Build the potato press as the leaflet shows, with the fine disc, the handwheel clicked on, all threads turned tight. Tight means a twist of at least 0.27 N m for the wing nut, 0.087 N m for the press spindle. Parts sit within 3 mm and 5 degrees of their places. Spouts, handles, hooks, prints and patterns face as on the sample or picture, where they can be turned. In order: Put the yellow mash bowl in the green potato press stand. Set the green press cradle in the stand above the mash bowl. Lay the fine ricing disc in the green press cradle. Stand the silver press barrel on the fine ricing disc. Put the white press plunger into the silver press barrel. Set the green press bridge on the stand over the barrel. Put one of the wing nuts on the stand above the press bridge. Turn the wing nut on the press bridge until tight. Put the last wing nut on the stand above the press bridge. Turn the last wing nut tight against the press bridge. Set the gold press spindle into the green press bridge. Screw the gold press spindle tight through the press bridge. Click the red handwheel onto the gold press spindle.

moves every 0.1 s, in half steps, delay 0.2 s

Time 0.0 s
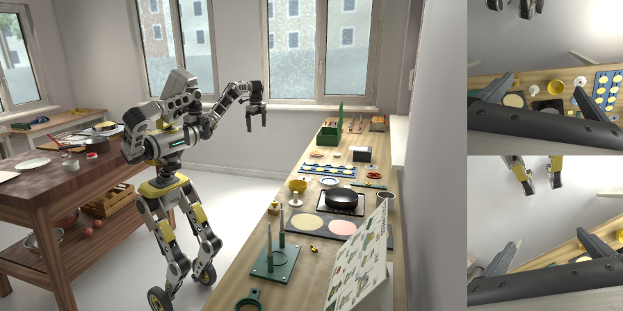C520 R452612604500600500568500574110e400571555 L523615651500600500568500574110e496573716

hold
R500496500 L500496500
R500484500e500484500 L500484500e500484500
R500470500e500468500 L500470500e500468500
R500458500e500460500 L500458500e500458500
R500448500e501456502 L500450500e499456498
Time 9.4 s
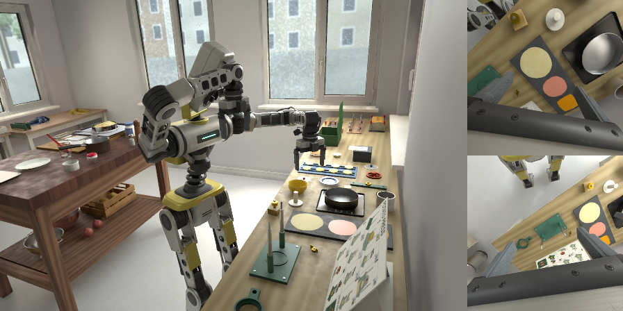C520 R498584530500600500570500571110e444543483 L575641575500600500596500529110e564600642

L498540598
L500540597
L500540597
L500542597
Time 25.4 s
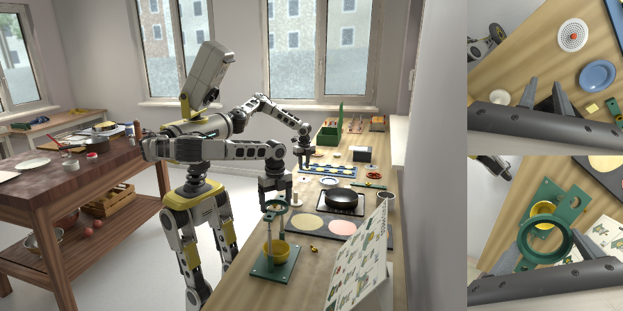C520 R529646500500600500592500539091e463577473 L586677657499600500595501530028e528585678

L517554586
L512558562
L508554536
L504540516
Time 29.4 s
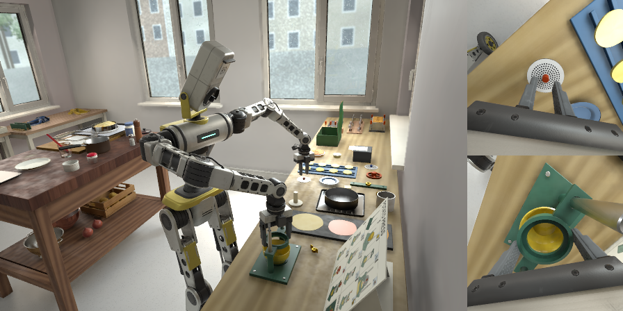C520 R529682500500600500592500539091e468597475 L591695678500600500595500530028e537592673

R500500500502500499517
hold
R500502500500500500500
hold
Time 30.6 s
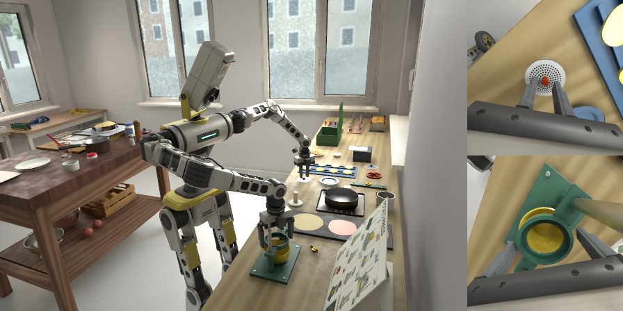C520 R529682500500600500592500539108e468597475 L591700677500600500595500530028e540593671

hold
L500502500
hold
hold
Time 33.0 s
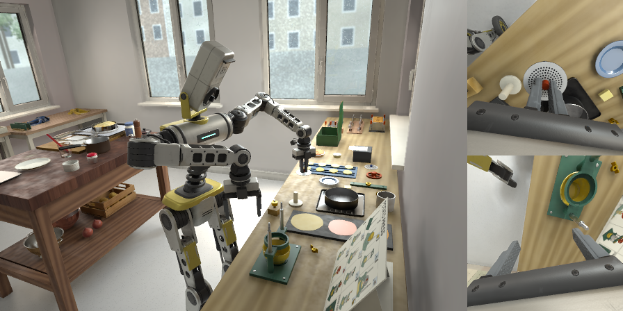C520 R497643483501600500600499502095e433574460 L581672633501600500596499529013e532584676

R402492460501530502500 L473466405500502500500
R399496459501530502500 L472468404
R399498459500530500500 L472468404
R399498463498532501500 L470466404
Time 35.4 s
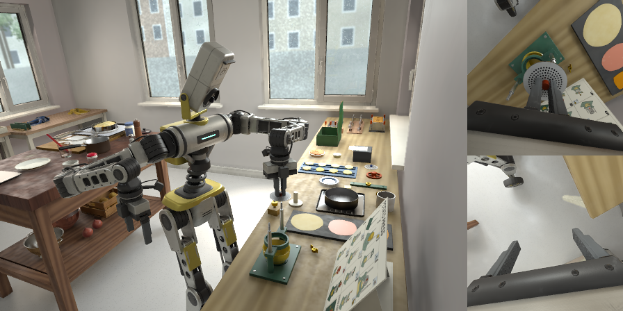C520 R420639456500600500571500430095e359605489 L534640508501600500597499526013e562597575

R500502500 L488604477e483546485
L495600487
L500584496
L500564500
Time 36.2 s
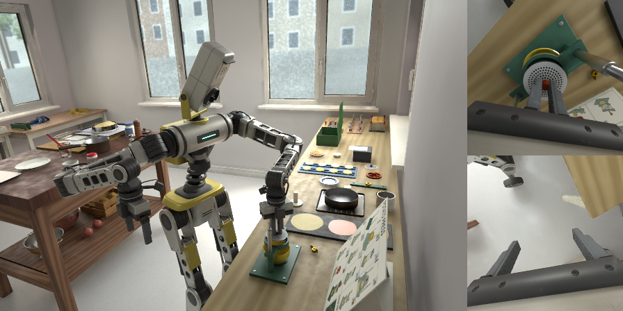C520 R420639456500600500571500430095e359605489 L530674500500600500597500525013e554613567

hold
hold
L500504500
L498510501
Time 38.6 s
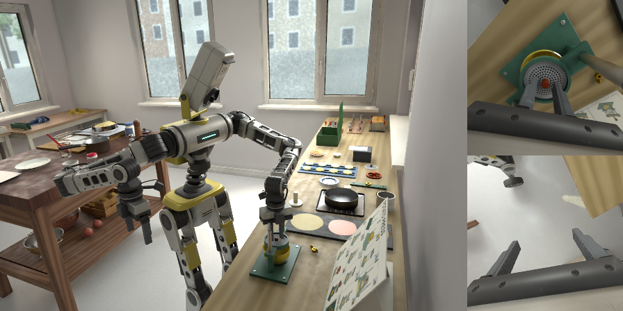C520 R420639456500600500571500430095e359605489 L529677500501600499597499525028e553616567

L505398507e515446500
L509398511e514446503
L518400519e519448516
L527408530
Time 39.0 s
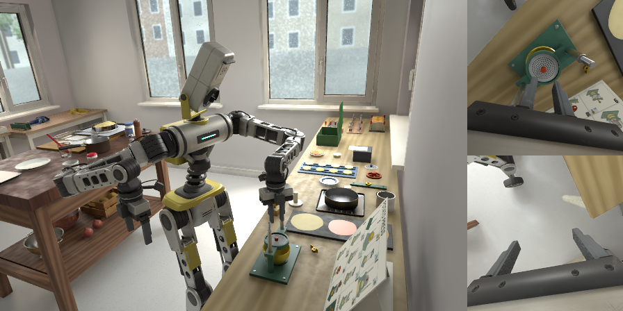C520 R420639456500600500571500430095e359605489 L530657501501600499597499525028e556607568

L545438547
L559472560
L564514567
L561544566
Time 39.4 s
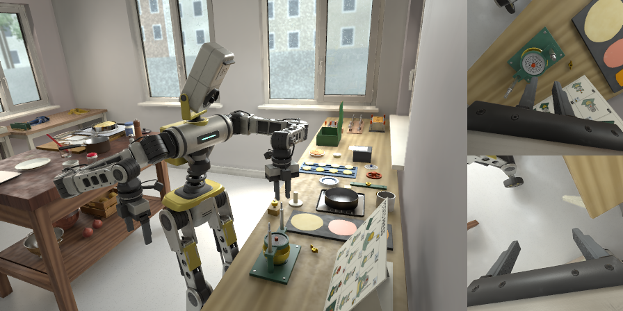C520 R420639456500600500571500430095e359606489 L538640509501600499597499525028e562597574

L559562560
L556568557
L553570556e511522569
L552570554501500502500
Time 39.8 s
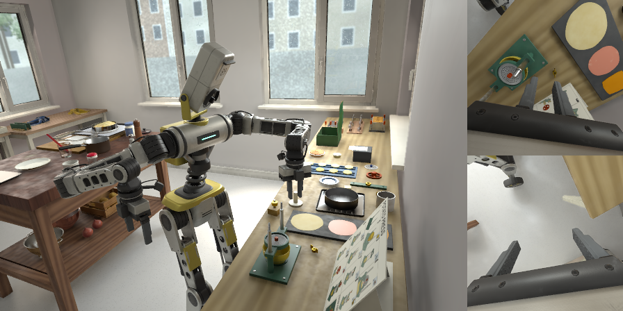C520 R420639456500600500571500430095e359606489 L552650523501600499597499525028e568602591

L551568553
L551564551
L541550542
L529538529
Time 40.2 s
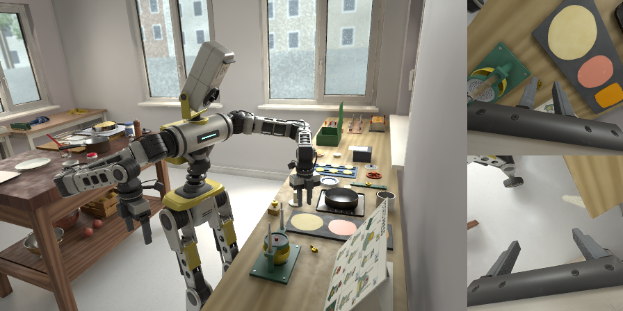C520 R420639456500600500571500430095e359605489 L563665535500600500597500525028e570607606

L515520516
hold
hold
hold
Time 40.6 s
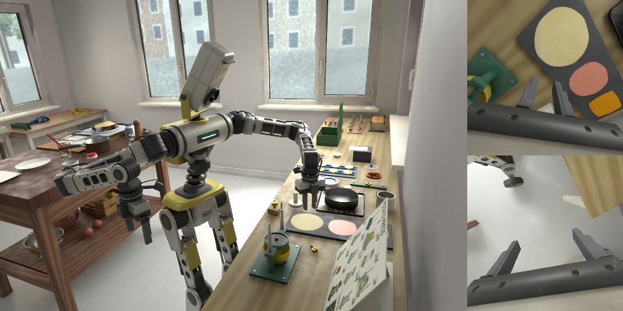C520 R420639456500600500571500430095e359605489 L569672541500600500597500525028e570610613

hold
hold
L499500498
hold
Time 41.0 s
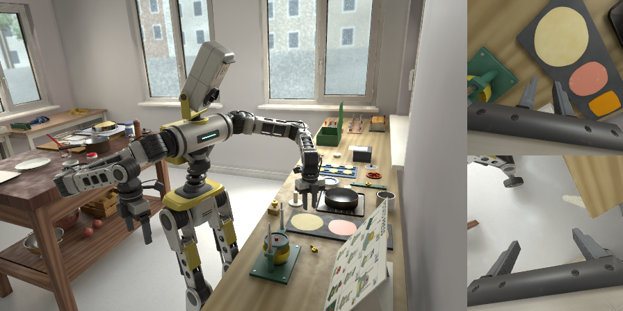C520 R420639456500600500571500430095e359605489 L568672541500600500597500525028e570610613

hold
hold
B500500501
B500500506
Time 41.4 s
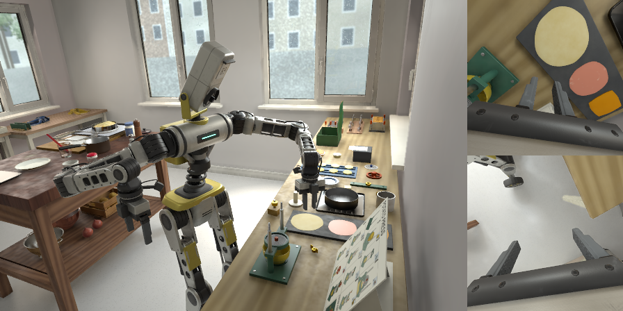C520 R420639456500600500571500430095e359605489 L568672540500600500597500525028e570610612

B500500513
L500500500 B500500520
B500500526
B500500532
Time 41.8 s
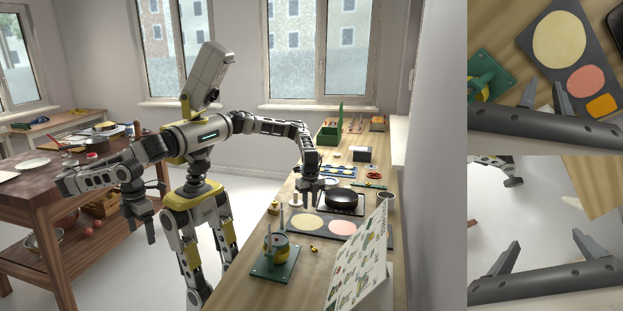C520 R423639455500600500573500432095e361605487 L569672544500600500596500528028e569610615

L501500502 B500500538
R502500499 B500500544
B500500550
B500500555
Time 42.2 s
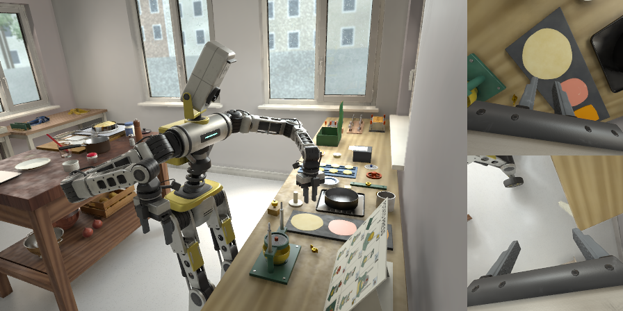C520 R437639453500600500580500440095e370605479 L573672557500600500593500538028e565610626

B500500559
B500500564
B500500568
R501500502 L499500503 B500500572
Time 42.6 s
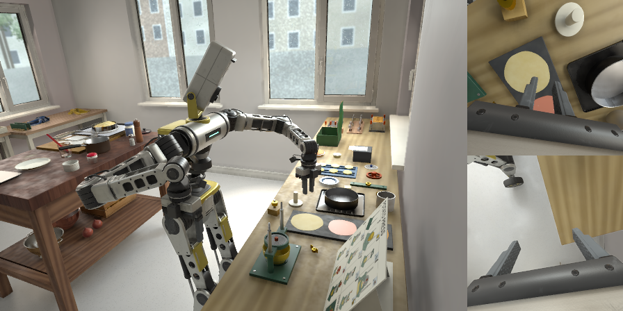C520 R459639453500600500589500455095e388605467 L575672579500600500585500553028e556610645

B500500575
B500500577
B500500579
B500500581
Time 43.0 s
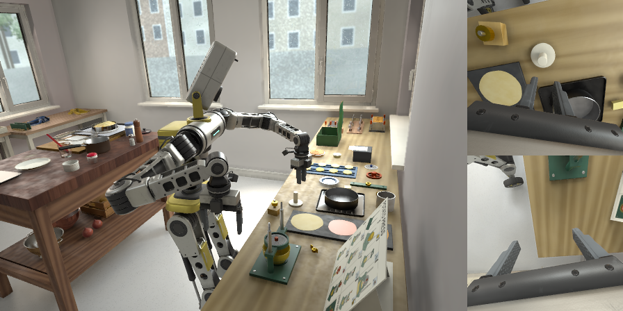C520 R487639459500600500597500476095e415605456 L571672607500600500570500571028e538610667

B500500582
B500500583
B500500583
B500500582
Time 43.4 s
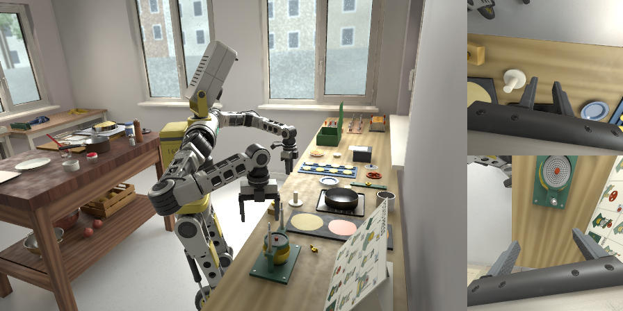C520 R516639472500600500600500501095e446605452 L561672637500600500551500586028e514610687

B500500581
B500500579
B500500577
B500500575
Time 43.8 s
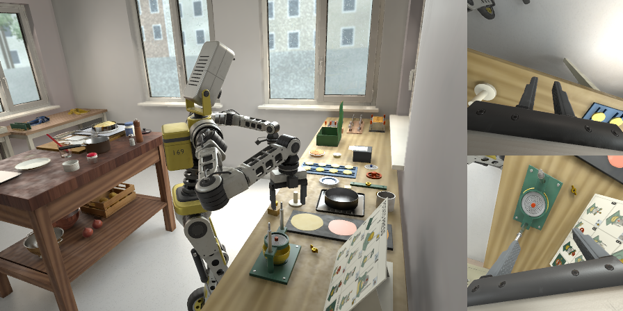C520 R541639493500600500596500527095e479605455 L543672663500600500527500596028e485610700

B500500572
B500500568
B500500563
B500500559
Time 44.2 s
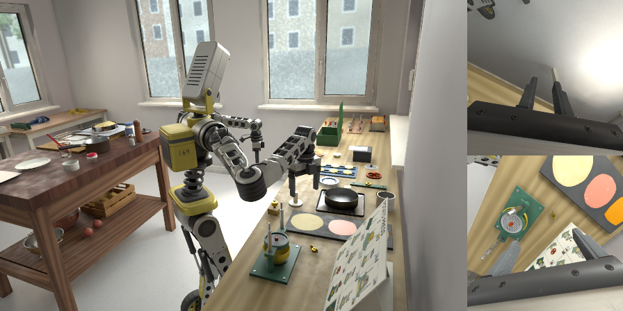C520 R559639516500600500588500548095e507605465 L521672683500600500504500600028e456610705

L502500499 B500500554
B500500549
B500500544
B500500538
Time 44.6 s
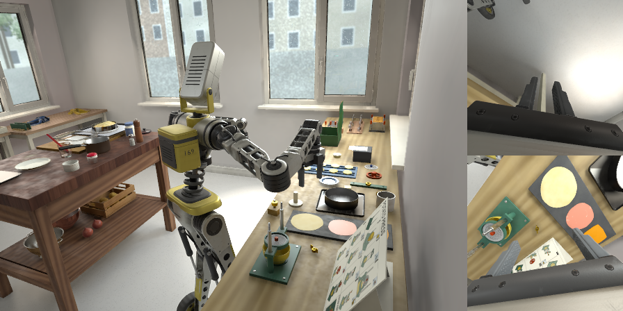C520 R568639537500600500578500563095e527605478 L502672694500600500487500599028e433610704

B500500532
R501500497 B500500525
L502500499 B500500519
B500500513
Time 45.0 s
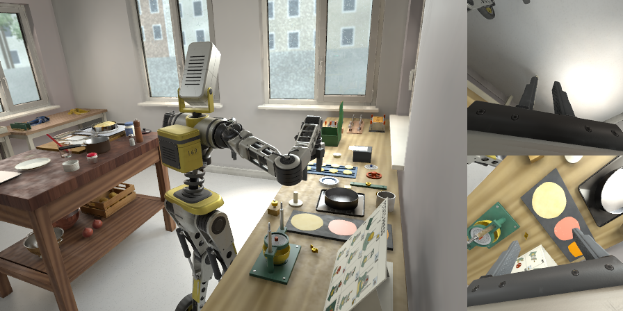C520 R572639550500600500570500571095e539605488 L489672699500600500476500597028e418610701

R499500498
hold
hold
hold
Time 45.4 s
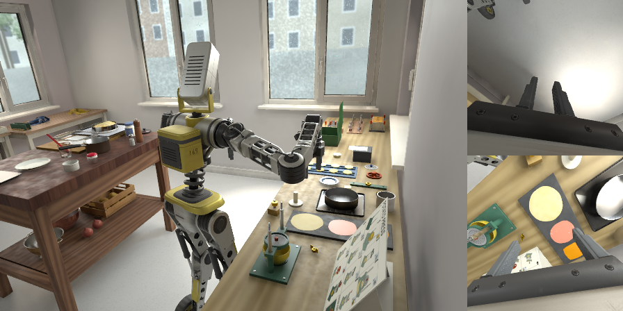C520 R573639554500600500568500573095e542605492 L485672700500600500473500596028e413610699

hold
B502500501
B511500507
B525500516
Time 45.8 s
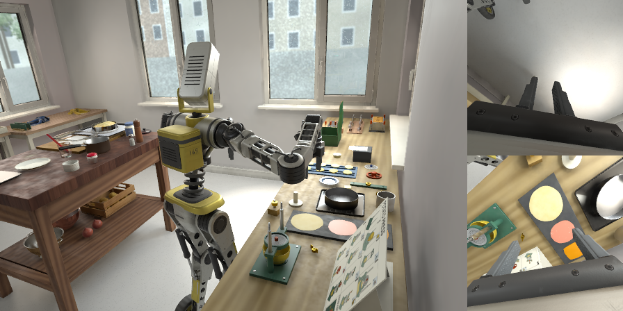C520 R573639554500600500568500573095e542605492 L485672700500600500473500596028e413610699

B540501524
L501504504 B550501530
R501500504 B554502533
B552502532
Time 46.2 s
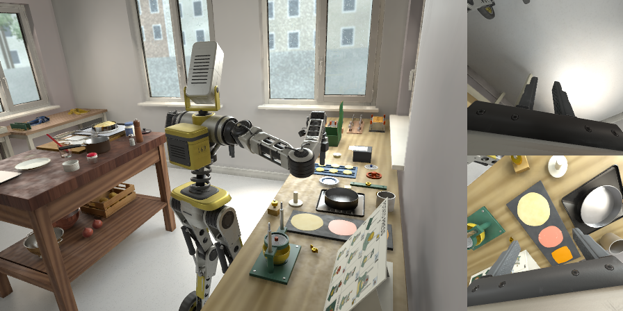C520 R585639574500600500563500578095e558605510 L488672714500600500466500594028e416610709

B545501528
B533500520
B517500511
B508501504
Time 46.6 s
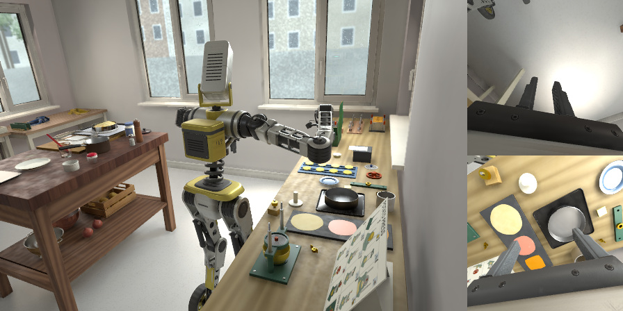C520 R598639600500600500557500582095e574605531 L489672731500600500459500591028e417610719

B514501502
R500500500 B529500504
B543500507
B552500508
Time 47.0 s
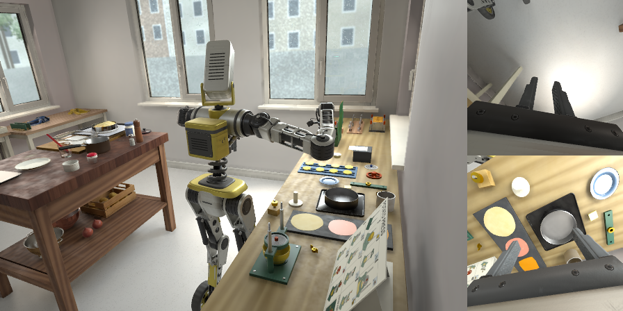C520 R601639606500600501555499583095e580605540 L490672736501600501457500590028e419610723

B555500508
B551500508
B541500507
L499498498 B527500505
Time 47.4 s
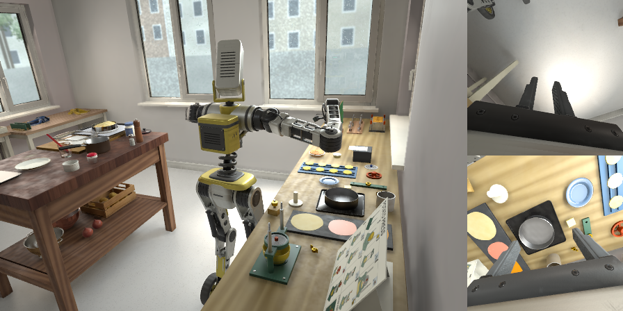C520 R614639629500600500553500585095e593605560 L500672756500600500455500589028e428610740

B512500502
hold
hold
hold
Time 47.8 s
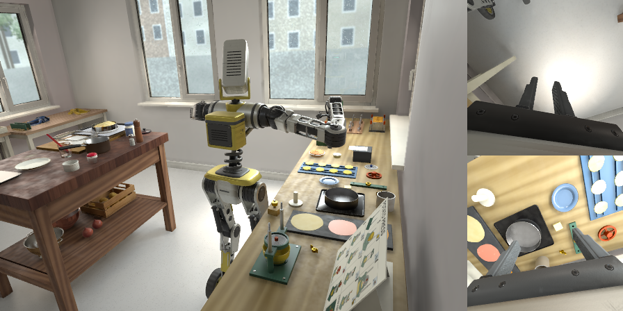C520 R619639640500600500552500585095e601605573 L504672765500600500454500589028e433610750

hold
hold
hold
R520510479e488500486
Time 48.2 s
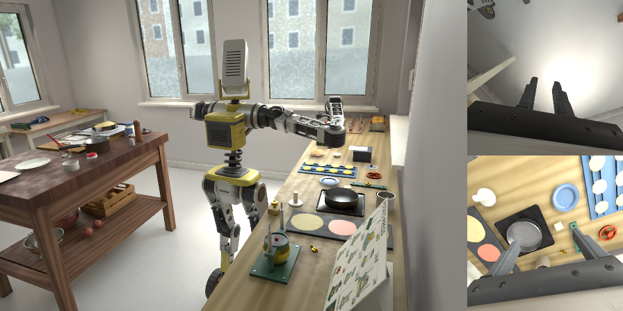C520 R619639639500600500552500585095e601605572 L504672765500600500454500589028e433610750

R542522455e474496472
R557528438e466488464
R565532431e468488468
R570534427e473498476
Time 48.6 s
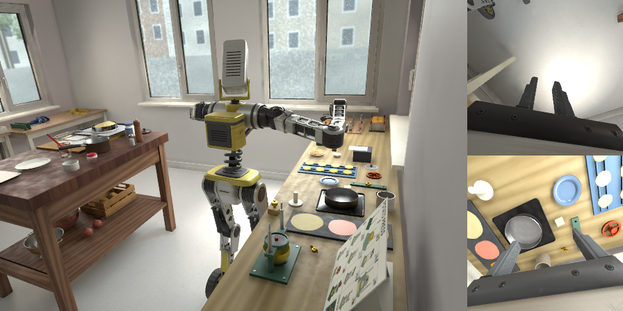C520 R625642632500600500552500585095e598605569 L504672765500600500454500589028e433610750

R571534426499502498500e481506486
R570534427
R569536425
R570538427
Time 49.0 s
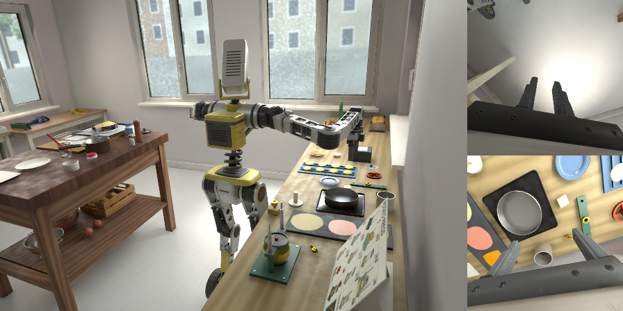C520 R640650616500600500553500585095e592604564 L504672765500600500454500589028e433610750

R568542427e509500507
R565548431e516504513
R564554435500502500500e523498519
R559564442e528500526
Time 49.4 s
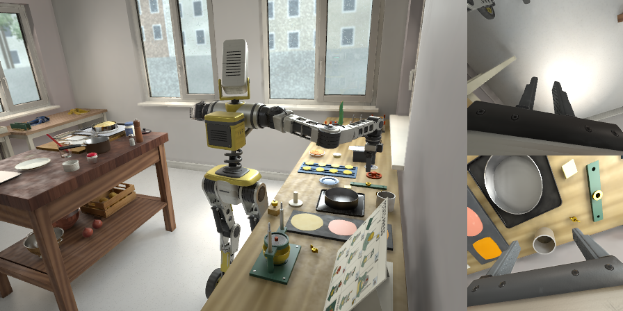C520 R655659599500600500553500585095e592603564 L504672765500600500454500589028e433610750

R551572449
R534570467
R499502496500500500500 L498500501
R500502496
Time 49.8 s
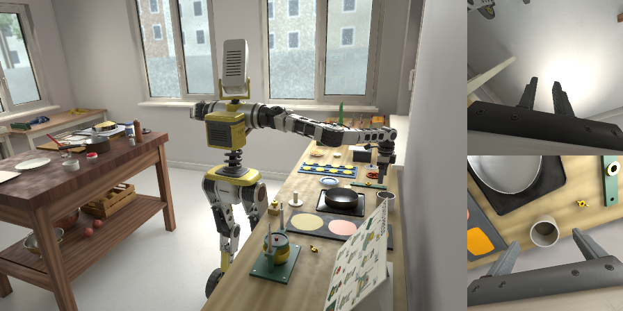C520 R664667591499600501554500584095e597603567 L504672765500600500454500589028e433610750

hold
hold
hold
R500506504e501510502 L500508500
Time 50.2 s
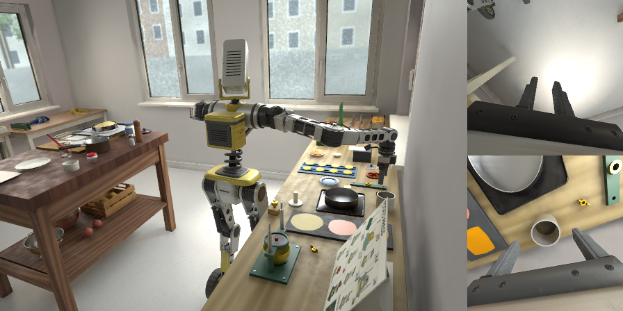C520 R664668590499600501554500584095e597603567 L504672765500600500454500589028e433610750

R500514504e501518502 L500516500
R499518503e500520500 L500520500
L500510500
hold
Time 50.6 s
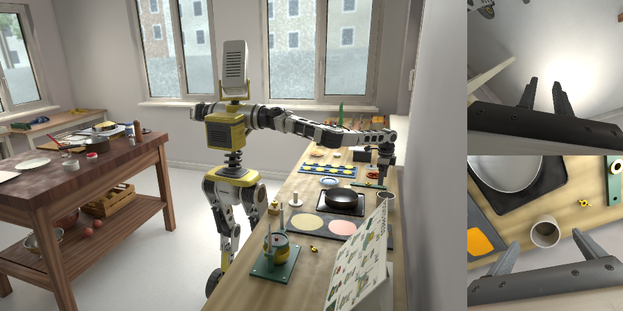C520 R664670590499600500554500584095e597605568 L504674765500600500454500589028e433611750

hold
hold
hold
R501510497495500493500
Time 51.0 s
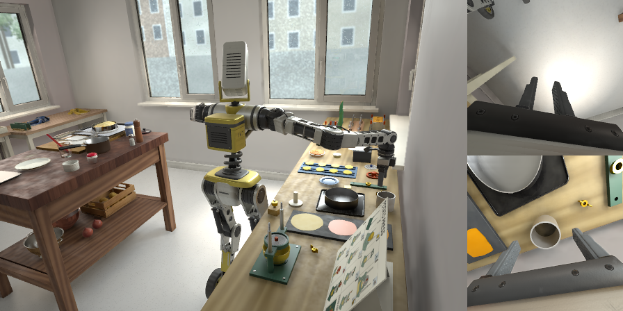C520 R664671590499600501554500584095e597606567 L504675765500600500454500589028e433612750

R504522494491498484500
R507530491487498479500
R507532491484498476500
R507532491484498476500
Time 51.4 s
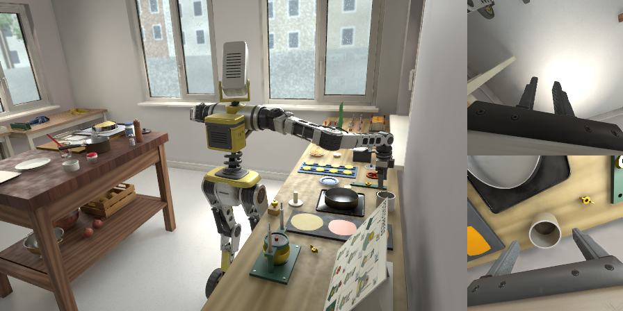C520 R665674589507600496553500585095e595607566 L504675765500600500454500589028e433612750

R508530493486498476500e485506489
R506526493490498480500
R503518497492498486500
R501510497
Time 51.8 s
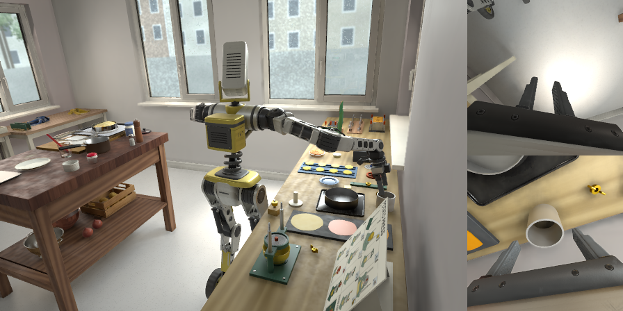C520 R666681587524596485552500586095e592607564 L504675765500600500454500589028e433612750

R500502500499500498500
R500500500
hold
R499502498
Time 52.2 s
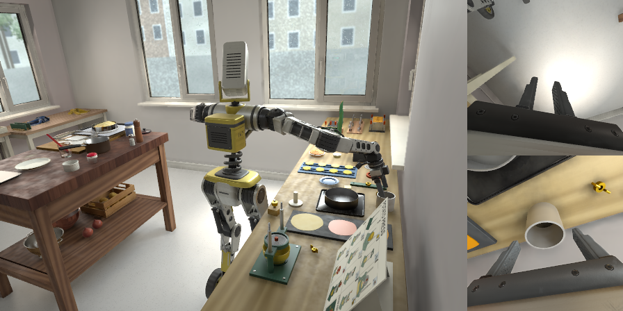C520 R667683587529594483551500586095e591607563 L504675765500600500454500589028e433612750

R503514497
R509528494499500498500
R513536495
R512536493e517506515
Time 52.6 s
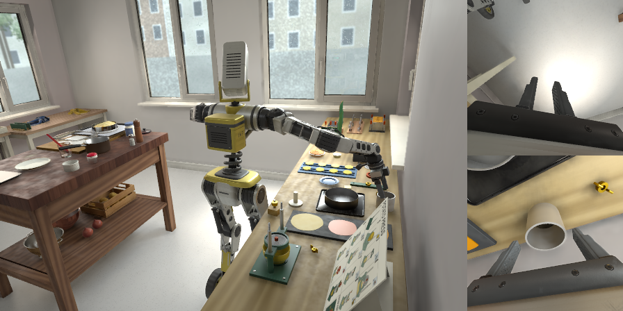C520 R667685586529594483551500586095e591607563 L504675765500600500454500589028e433612750

R509528494e511506511
R505518496e510504509
Re503500503
hold
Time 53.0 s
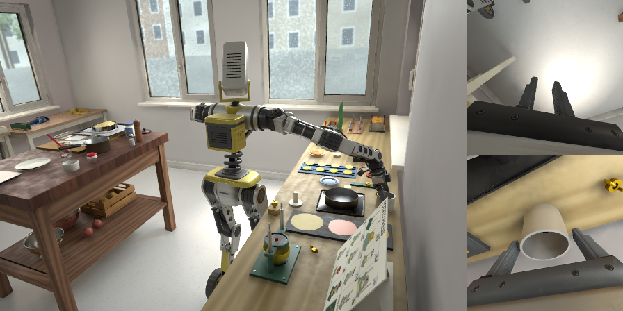C520 R669692585530594482551500586095e595608566 L504675765500600500454500589028e433612750

R500500500
hold
R500500500500500500460
R501500502500500500460
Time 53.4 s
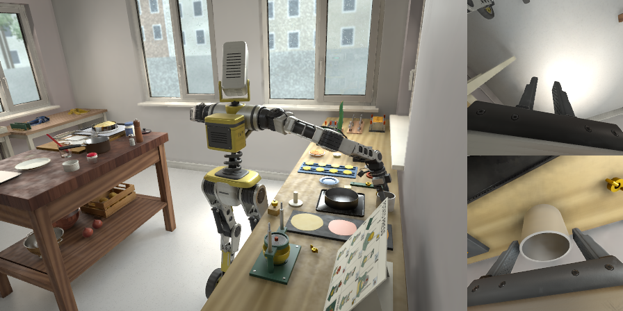C520 R669692585530594482551500586095e595608567 L504675765500600500454500589028e433612750

R500500500500500500460
R500500500500500500490
R500500500500500500490
R500500500500500500490
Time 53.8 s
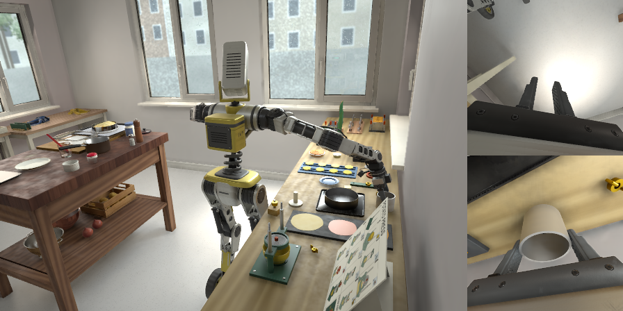C520 R669692585530594482551500586078e595608567 L504675765500600500454500589028e433612750

hold
hold
hold
hold
